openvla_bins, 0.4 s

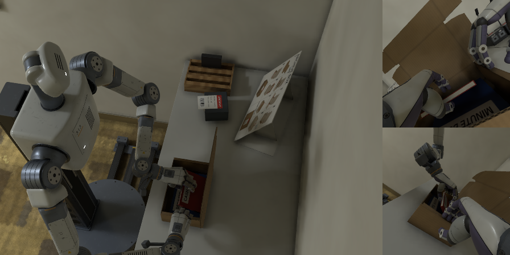R -49 374 1776, 12 12 99, 16 -98 10, 26, tips 15 26 124, 22 67 125, 5 67 125, -12 67 122, -28 69 109. L -11 258 1858, 58 52 63, -80 18 57, 30, tips 15 -23 124, 24 -67 126, 6 -68 125, -10 -41 60, -22 -40 53. Camera 1793, -3 -52 -85

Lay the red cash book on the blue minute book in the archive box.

128 128 128 128 128 128 63 128 128 128 128 128 128 128 128 128 128 128 128 128 128 128 123 130 133 132 116 137 126 128 134 128 128 123 128 128 123 128 128 128 129 128 128 131
